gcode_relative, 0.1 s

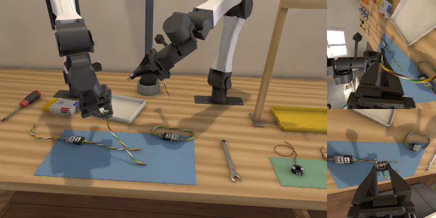R 359 -83 105, -6 28 -96, -26 92 29, 31. L 260 0 196, 19 -80 -57, -13 55 -82, 9. Camera 979 134 502, -85 -6 -52, -7 100 1

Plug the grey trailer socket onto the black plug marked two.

T1 G91 G1 X-3.5 Y0.1 Z2.1 A0.0 B1.2 C-3.2 S26.1
T2 G91 G1 X0.0 Y0.0 Z0.0 A0.0 B0.0 C0.0 S4.0
